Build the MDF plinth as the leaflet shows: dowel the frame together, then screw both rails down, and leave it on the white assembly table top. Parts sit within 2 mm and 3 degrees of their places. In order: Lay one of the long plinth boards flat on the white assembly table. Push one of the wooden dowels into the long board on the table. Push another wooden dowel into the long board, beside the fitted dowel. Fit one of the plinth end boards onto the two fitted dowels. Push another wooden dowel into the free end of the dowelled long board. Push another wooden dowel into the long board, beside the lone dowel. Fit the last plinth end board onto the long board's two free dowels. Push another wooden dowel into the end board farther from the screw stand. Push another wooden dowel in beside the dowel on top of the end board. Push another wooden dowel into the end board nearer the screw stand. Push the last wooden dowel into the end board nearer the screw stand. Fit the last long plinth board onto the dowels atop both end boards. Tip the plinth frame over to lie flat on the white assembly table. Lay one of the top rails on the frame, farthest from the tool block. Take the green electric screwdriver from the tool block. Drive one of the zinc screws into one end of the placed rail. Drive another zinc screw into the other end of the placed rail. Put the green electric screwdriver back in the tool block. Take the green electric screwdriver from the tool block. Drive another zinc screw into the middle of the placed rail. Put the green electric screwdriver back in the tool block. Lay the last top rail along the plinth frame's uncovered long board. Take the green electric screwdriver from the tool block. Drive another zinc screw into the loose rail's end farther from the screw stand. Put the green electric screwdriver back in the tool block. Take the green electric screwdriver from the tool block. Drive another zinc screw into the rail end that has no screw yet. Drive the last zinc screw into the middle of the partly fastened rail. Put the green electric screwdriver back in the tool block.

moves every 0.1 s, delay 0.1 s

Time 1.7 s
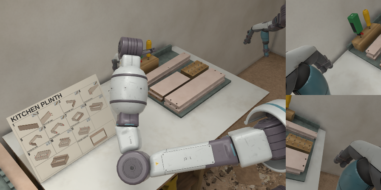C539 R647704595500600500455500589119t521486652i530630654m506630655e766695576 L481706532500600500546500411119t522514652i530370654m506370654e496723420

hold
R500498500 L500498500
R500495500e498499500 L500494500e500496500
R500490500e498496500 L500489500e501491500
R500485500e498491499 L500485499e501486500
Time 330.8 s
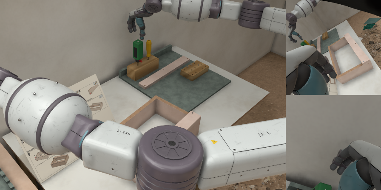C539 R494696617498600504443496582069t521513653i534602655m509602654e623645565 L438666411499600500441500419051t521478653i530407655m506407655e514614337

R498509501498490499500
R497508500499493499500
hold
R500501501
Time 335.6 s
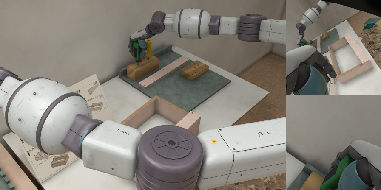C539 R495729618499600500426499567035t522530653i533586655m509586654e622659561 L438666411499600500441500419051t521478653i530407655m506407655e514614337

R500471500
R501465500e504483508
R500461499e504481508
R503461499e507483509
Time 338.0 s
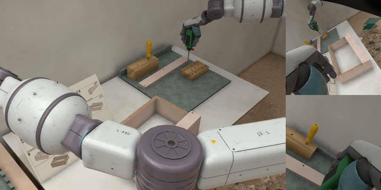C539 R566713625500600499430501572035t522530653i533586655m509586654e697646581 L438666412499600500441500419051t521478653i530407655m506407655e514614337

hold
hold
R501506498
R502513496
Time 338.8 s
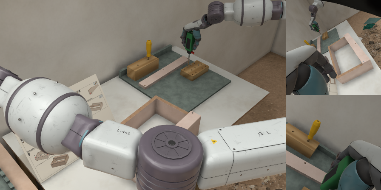C539 R567718624500600499430501572035t522530653i533586655m509586654e698648580 L438666412499600500441500419051t521478653i530407655m506407655e514614337

R500504500
R500503500
R500504499
hold
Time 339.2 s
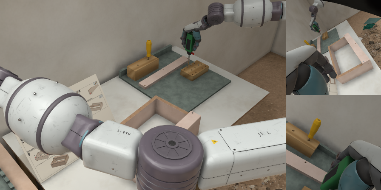C539 R567720624500600499430501572035t521530653i533586654m509586654e698648580 L438666411499600500441500419051t521478653i530407655m506407655e514614337

hold
hold
R500498501499500499500
R500491500498500499500
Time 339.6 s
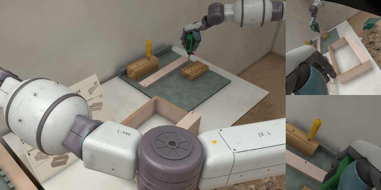C539 R567720623500600499430501572035t521530653i533586654m509586654e698648580 L438666411500600500441500419051t521478653i530407655m506407655e514614337

R499482500
R500474499
R501471498501500500500e504489501
R500471495e504489501
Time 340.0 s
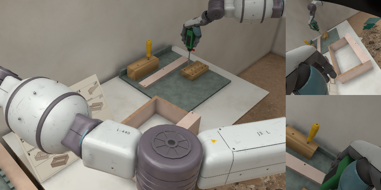C539 R567712623501600498430502572035t521530653i533586654m509586654e698646580 L438666412499600500441500419051t521478653i530407655m506407655e514614337

R496475481e502492501
R492482463e500496501
R490485452e498498501
R490486448e495499501
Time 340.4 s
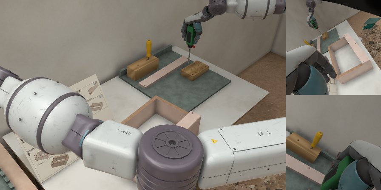C539 R565703613500600499430501572035t521530653i533586654m509586654e699643581 L438666412500600500441500419051t521478653i530407655m506407655e514614337

R490488446
R490489446
R490489447
R490489448
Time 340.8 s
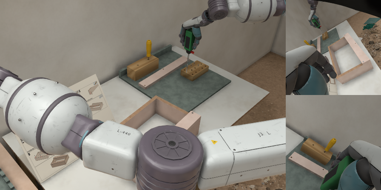C539 R560698589500600499430501572035t521530653i533586654m509586654e695644581 L438666411499600500441500419051t521478653i530407655m506407655e514614337

R489489448e479503500
R489488448e476502500
R489487447e473503499
R490488447e470505499
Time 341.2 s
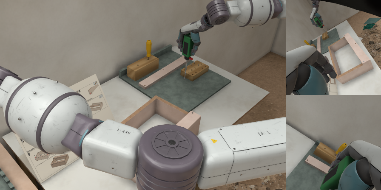C539 R555693567500600499430501572035t521530653i533586654m509586654e687645581 L438666411499600500441500419051t521478653i530407655m506407655e514614337

R489486448e467504498
R489487449e464505496
R489487448e461505495
R489490447e459505493
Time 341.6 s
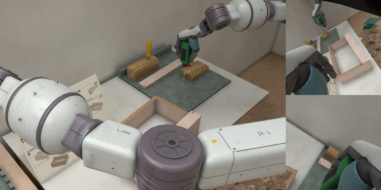C539 R550687544500600499430501572035t521530653i533586654m509586654e673648581 L438666411499600500441500419051t521478653i530407655m506407655e514614337

R490492447e457506490
R489491447e455505488
R490494446e453506486
R490496446e452506483
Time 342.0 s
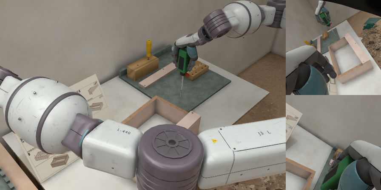C539 R546684521500600498430501572035t521530653i533586654m509586654e654650577 L438666411499600500441500419051t521478653i530407655m506407655e514614337

R489495446e452502480
R490495446e452486482
R490497446e451468483
R490498446e451458481
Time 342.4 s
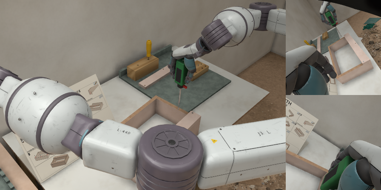C539 R541683498501600499430501572035t521530653i533586654m509586654e633649569 L438666411500600500441500419051t521478653i530407655m506407655e514614337

R490499446e452454477
R490502447499500500500e454454472
R491508452e459460470
R493513459e466469471
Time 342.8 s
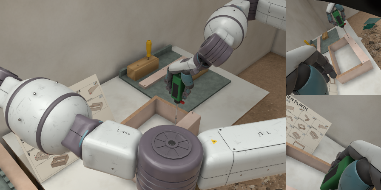C539 R536684475501600499430501572035t521530653i533586654m509586654e611630559 L438666411500600500441500419051t521478653i530407655m506407655e514614337

R496517476e479480481
R498516492e491493492
R501509500e499501499
R501502501
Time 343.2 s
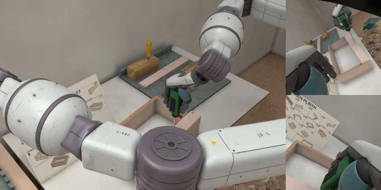C539 R534692465501600498430502572035t521530653i533586654m509586654e600621551 L438666411500600500441500419051t521478653i530407655m506407655e514614337

hold
hold
hold
hold
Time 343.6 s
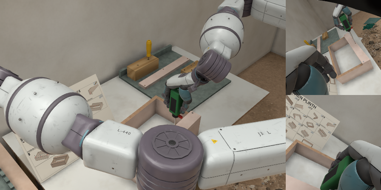C539 R534692466501600498430502572035t521530653i533586654m509586654e601622551 L438666411499600500441500419051t521478653i530407655m506407655e514614337

hold
R500499501
hold
hold
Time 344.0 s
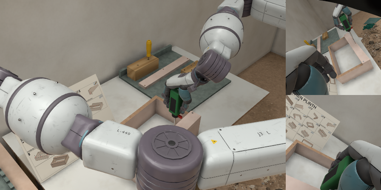C539 R534692466501600498430502572035t521530653i533586654m509586654e601622551 L438666411499600500441500419051t521478653i530407655m506407655e514614337

hold
R501502500
R502506501
R502508502
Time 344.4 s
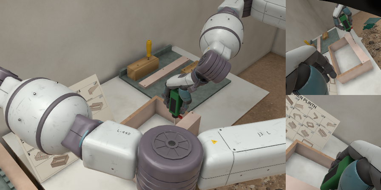C539 R534693466501600498430502572035t521530653i533586654m509586654e601622551 L438666411499600500441500419051t521478653i530407655m506407655e514614337

R501508501
R500508500
R500509499
R500508500
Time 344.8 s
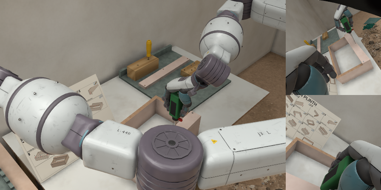C539 R534697466501600498430502572035t521530653i533586654m509586654e601625551 L438666411499600500441500419051t521478653i530407655m506407655e514614337

R500507500
R500505500e499500499
R501505500e499499499
hold
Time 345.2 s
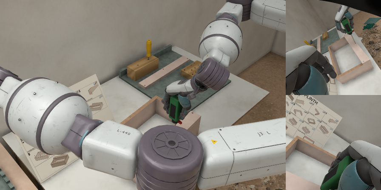C539 R534700466501600498430502572035t521530653i533586654m509586654e601627551 L438666411499600500441500419051t521478653i530407655m506407655e514614337

hold
hold
Rt505540486i498479494m499478491
hold
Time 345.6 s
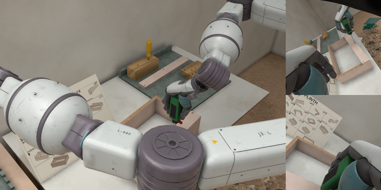C539 R534700466500600498430502572035t520530653i533586654m509586654e601626551 L438666411499600500441500419051t521478653i530407655m506407655e514614337

R500505500
R500507500
R500509500
R500510500
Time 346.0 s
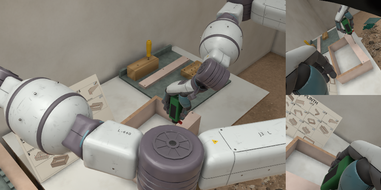C539 R534700466500600498430502571035t520530653i533586654m509586654e601627551 L439666411499600500441500419051t521478653i530407655m506407655e514614337

R500510501
R500511501
hold
hold
